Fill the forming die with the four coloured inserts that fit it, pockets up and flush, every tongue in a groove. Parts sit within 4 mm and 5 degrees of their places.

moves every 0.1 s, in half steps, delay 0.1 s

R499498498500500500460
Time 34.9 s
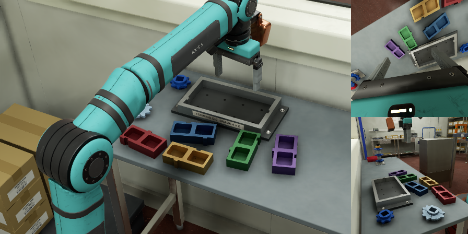C540 R523736556500600500424500565110

R487504500500500500460
R470514505500500500460
R438532513500498500460
R402554521500498500472
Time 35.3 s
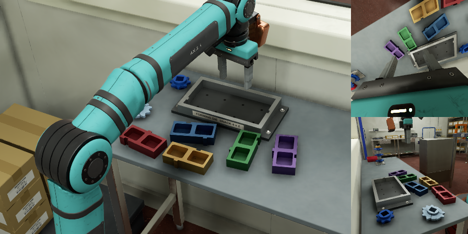C540 R520738557500600500424500565047

R371574528500496500500
R354584531500496500500
R345588533
R342592535501496502500
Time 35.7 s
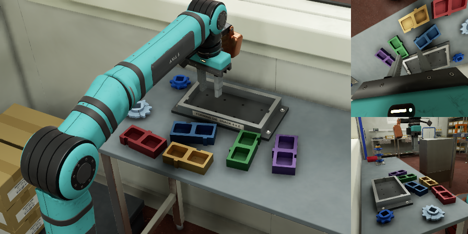C540 R500750562500600499423501563041

R340592535501496502500
R340592534501496502500
R341586535501496502500
R345578533501496502500
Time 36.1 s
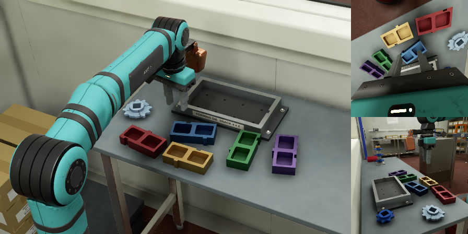C540 R475764568500600499421501562041

R363572529501496502500
R390572522
R425564514
R456552508501498502500
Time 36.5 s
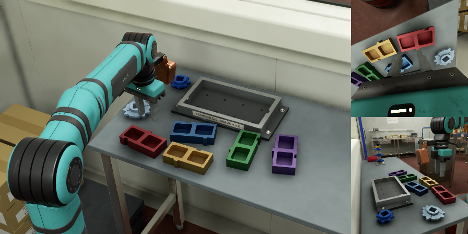C540 R457775572500600500420500560041

R480534503
R493518500
hold
hold
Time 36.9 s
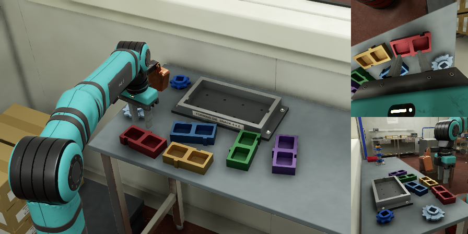C540 R454780572500600500420500560041

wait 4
R499494496
hold
hold
hold
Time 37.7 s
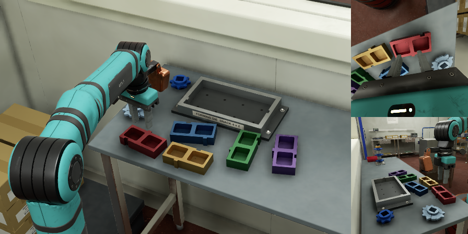C540 R454780572500600500420500560041

hold
R496520498
R492546499
R490576500
R491590502
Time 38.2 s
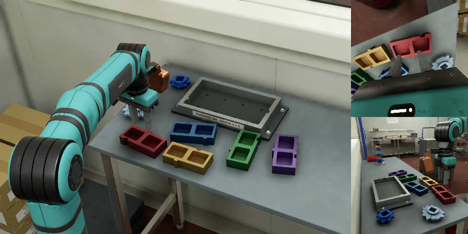C540 R454784572500600500420500560041

R493584500
R494564499
R496538498
hold
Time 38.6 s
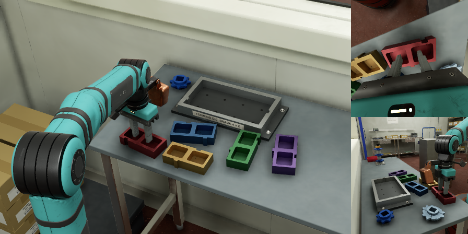C540 R453796573500600500420500560041

R500506497
R500500497500500500460
hold
hold
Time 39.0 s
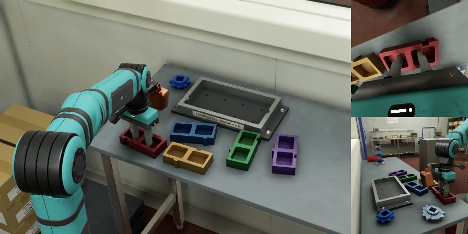C540 R452798572500600500420500560030

hold
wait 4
R500480497
R502460499
R511424502502506499500
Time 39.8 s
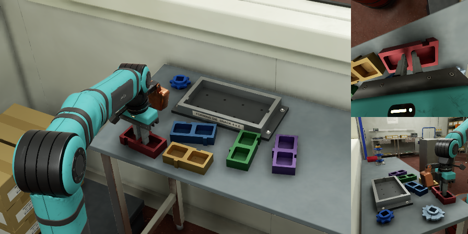C540 R452797572500600500420500560014

R528398504502514499500
R568396514502532499500
R607416523500550500500
R643448533500566500500
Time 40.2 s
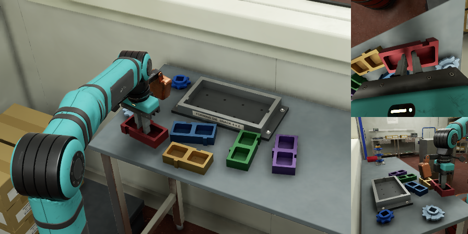C540 R458784574500600500426500567014

R663472539500576500500
R676486541500582500500
R681492541498586499500
R683496540499586497500
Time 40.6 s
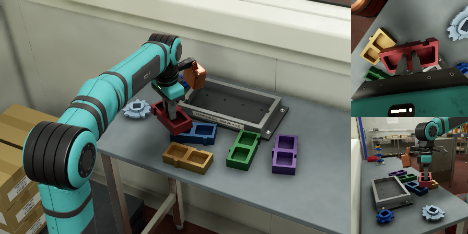C540 R482780580499600500457500590014

R684496542499586497500
R683496542501586498500
R684496543500586498500
R676498542500584498500
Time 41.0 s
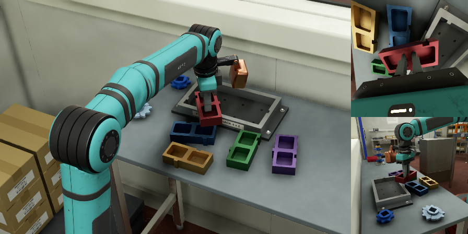C540 R510779587500600500501500600014

R665500538500578498500
R636512530500566500500
R605522523500550500500
R566528515502532499500
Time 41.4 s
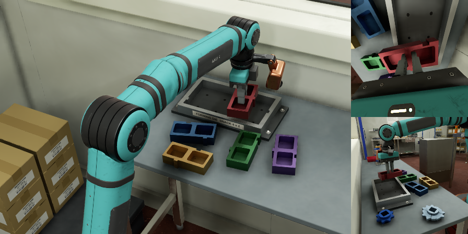C540 R534781593500600500540501591014

R535526508
R514516501
hold
hold
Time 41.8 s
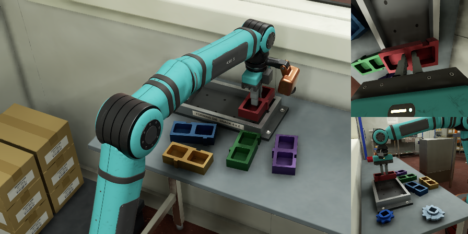C540 R540785594500600500549500587014

hold
hold
R500498500
R498502501
R499504503
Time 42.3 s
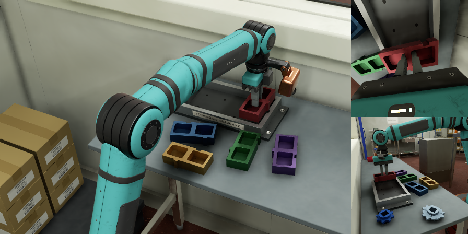C540 R540786594500600500550500587014

R498506501
R498506501
R499508498
R499510498
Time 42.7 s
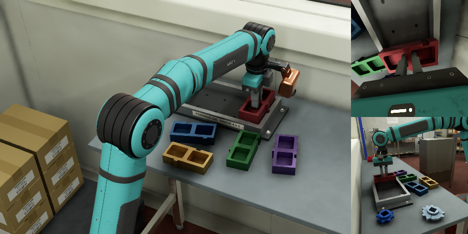C540 R540787595500600500550500587014

R501510497
R501510497
R501510497
R501510497
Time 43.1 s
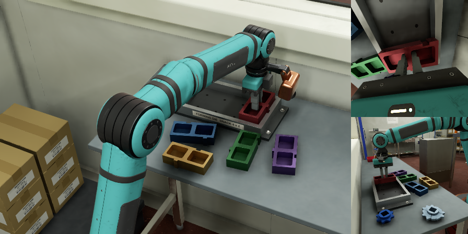C540 R540790595500600500550500587014

R501510497
R501510497
R501510497
R499510498
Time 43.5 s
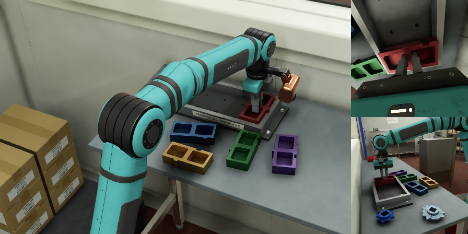C540 R541792594500600500550500587014

R499510498
R499510498
R499508498
R499504498
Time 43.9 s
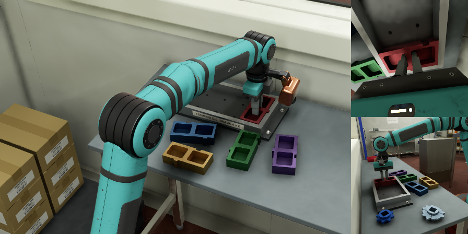C540 R541795594500600500550500587014

hold
hold
R499498498500500500527
hold
hold
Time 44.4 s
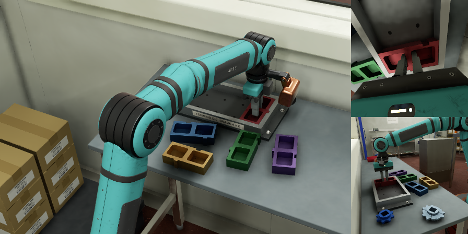C540 R541795594500600500550500587036

hold
hold
hold
R499480498
R499460498
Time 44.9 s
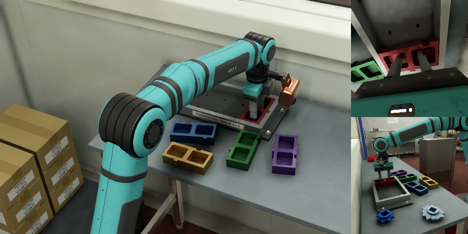C540 R540795594500600500550500587041

R493432495500492500500
R482414492500480500500
R460422486500456500500
R437442479500434500500
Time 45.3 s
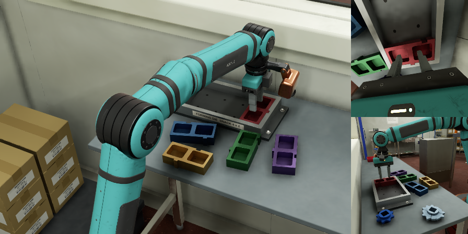C540 R538784594500600500542500591041

R417468472500412500500
R406484470500400500500
R400492467500394500500
R399496467500392500500
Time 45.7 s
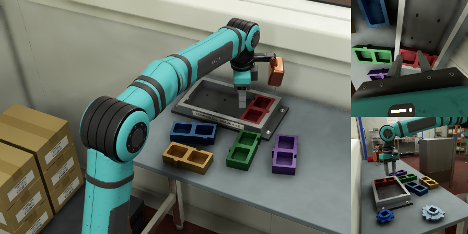C540 R525780590500600500494500600041

R398498466500390500500
R398498467500390500500
R398498465500388500500
R398498466500390500500
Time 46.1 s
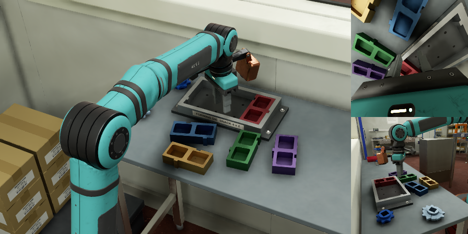C540 R510780585501600500440501580041

R401502466502394501500
R410508468501400501500
R424528474501418502500
R443544479500436500500
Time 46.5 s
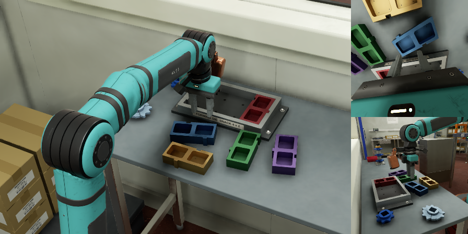C540 R496782580501600500407500538041

R462550487498460501500
R481544491
hold
R497514497
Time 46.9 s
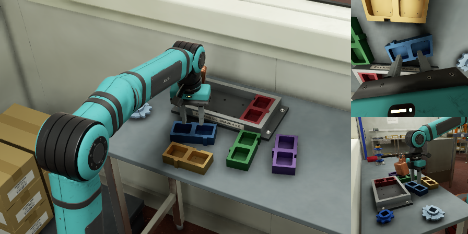C540 R491789579500600499402500521041

hold
hold
hold
hold
R500516498
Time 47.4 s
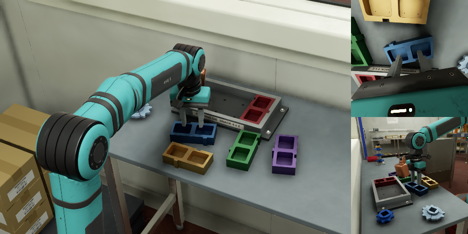C540 R491790579500600500402500521041

R502534498
R502546498
R502544498
R500528498
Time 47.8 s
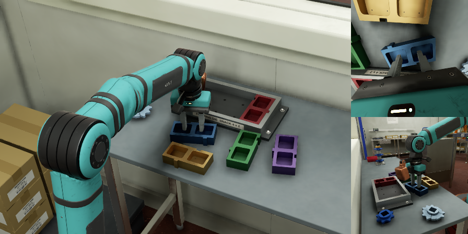C540 R491796579500600499402500521041

R500514498
hold
R500500498502498500460
hold
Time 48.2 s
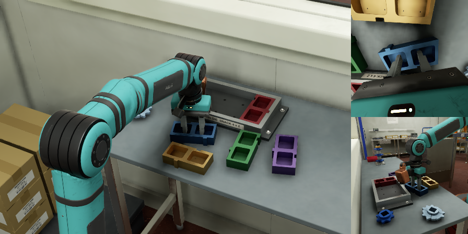C540 R491798579500600500402500521035

hold
hold
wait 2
R500480498
R502460498
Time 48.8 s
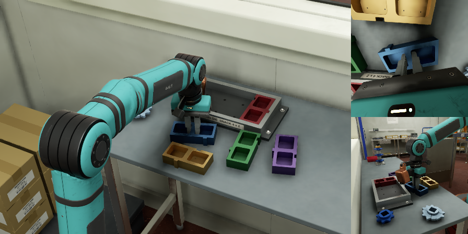C540 R491798579500600500402500520014

R507424503500494500500
R516398509500484500500
R540398525500460500500
R562418540500438500500
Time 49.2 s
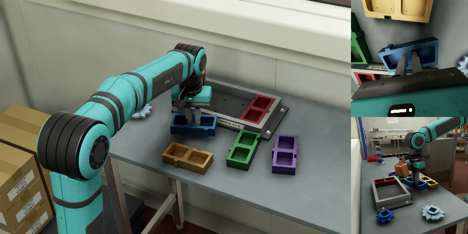C540 R493786580500600500401500513014

R586448553500416500500
R597472564500402500500
R603486567500396500500
R606492569500394500500
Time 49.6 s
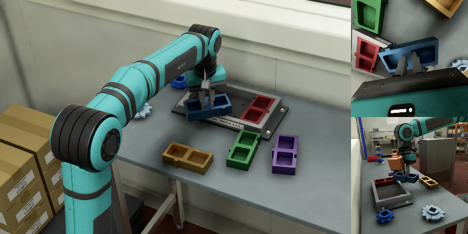C540 R507780589500600500406500466014

R603496567500396500500
R599498561500402500500
R580510550500418500500
R560520538500438500500
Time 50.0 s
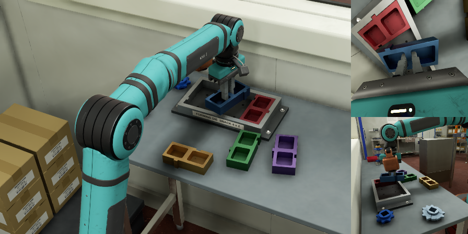C540 R522780599500600500436500423014

R538526523500460500500
R521524512
R507516503
R502506499
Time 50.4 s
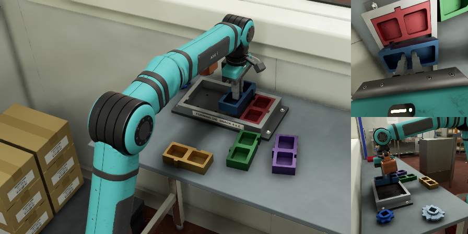C540 R527785603500600500450500414014

hold
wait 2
R501498497502500499500
R501502497
R500506496501498497500
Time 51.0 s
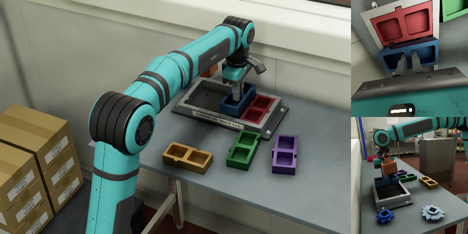C540 R527786602500600500450500413014

R501506497
R499508498
R499508498
R501510497
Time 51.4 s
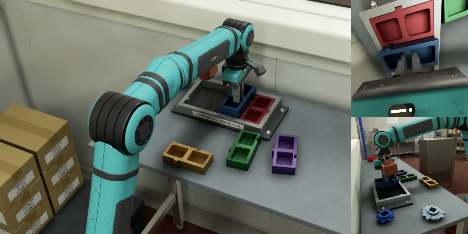C540 R527788602501600500451500413014

R501510497
R501510497
R501510497
R501510497
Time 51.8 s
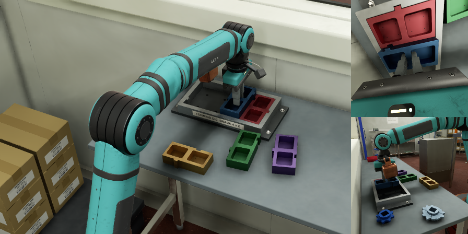C540 R527790602501600500451500413014

R502510496
R502510496
R501510497
R501510497
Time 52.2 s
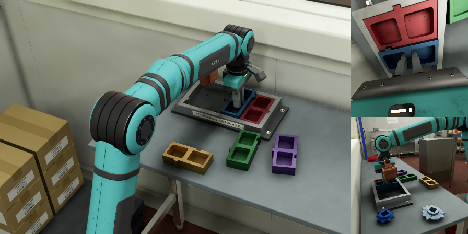C540 R527793602501600500451500413014

R501510497
R501510497
R501508497
hold
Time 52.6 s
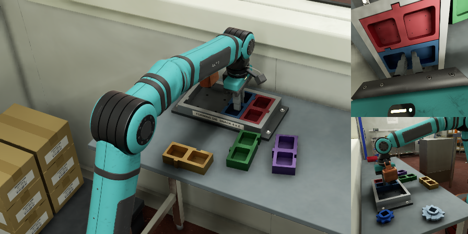C540 R527795602501600500451500413014

hold
hold
R499502498500500500527
R499498498
hold
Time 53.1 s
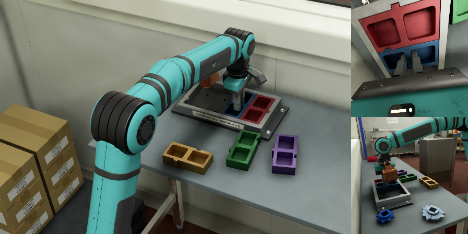C540 R527795602500600500451500413038

hold
hold
hold
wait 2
R501480497
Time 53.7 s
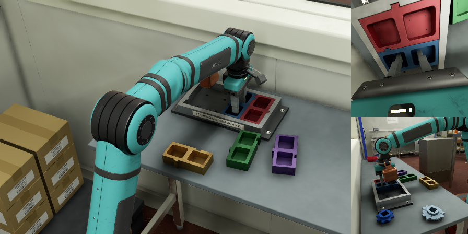C540 R527795602500600500451500413041

R500462496
R493432488502508499500
R482416476500518500500
R460420451500542500500
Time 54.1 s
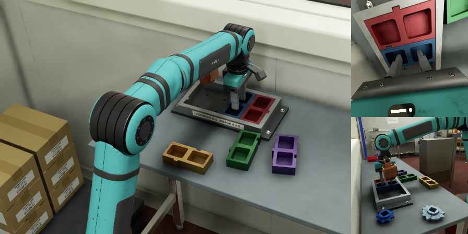C540 R527787601501600500448501415041

R438442425500566500500
R418468401500586500500
R407484387500598500500
R403492379501604501500
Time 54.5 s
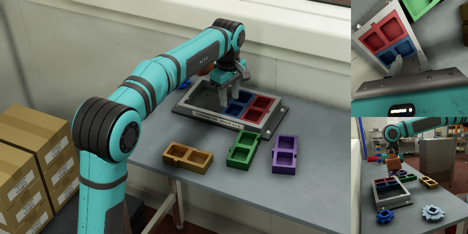C540 R516781588501600500419501441041

R401496375502608501500
R400498373502608501500
R399498376500608500500
R403504379500604502500
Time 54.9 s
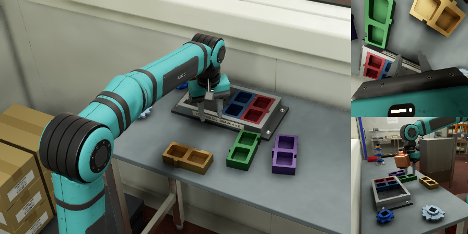C540 R501780570501600501400501494041

R409510388500596502500
R425530407500580502500
R443546430500562500500
R464550455498540501500
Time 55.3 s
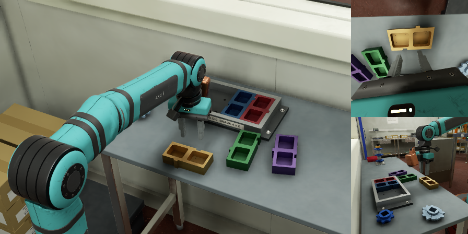C540 R488784555500600501408500539041

R481542475
R492526488
hold
hold
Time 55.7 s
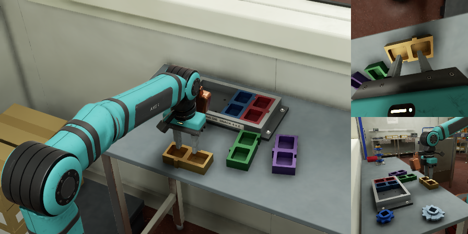C540 R486790552500600500412500547041

hold
hold
R497518499
R497536499
R497548499
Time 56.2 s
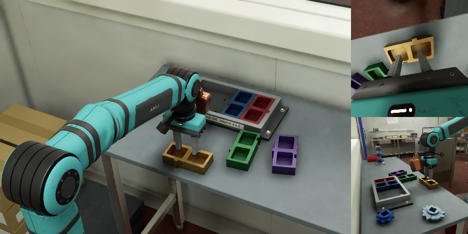C540 R486792552500600500412500547041

R499544498
R499528498
R499514498
hold
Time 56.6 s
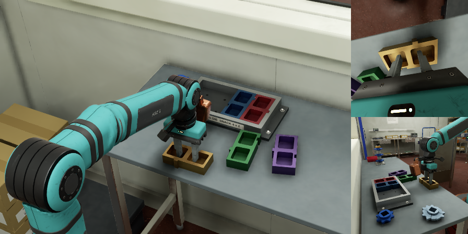C540 R486798552500600500412500547041

R499500498500500500460
hold
hold
hold
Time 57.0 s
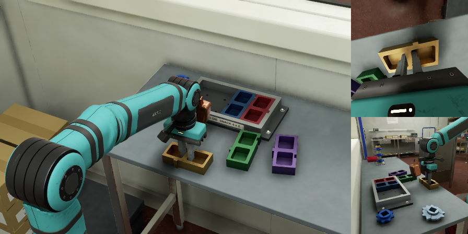C540 R486798552500600500412500547014

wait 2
R499482498
R500460500
R504424507502494499500
R510398519502482499500
R524398550502460499500
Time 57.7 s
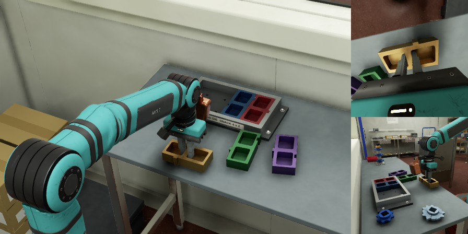C540 R486792552500600500411500546014

R538418581500438500500
R552450613500416500500
R559474630500404500500
R563488638500396500500
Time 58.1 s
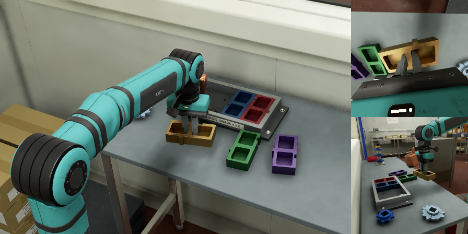C540 R492780565500600500401500515014

R565492639500392500500
R566494640500392500500
R567496640500392500500
R563498636500396500500
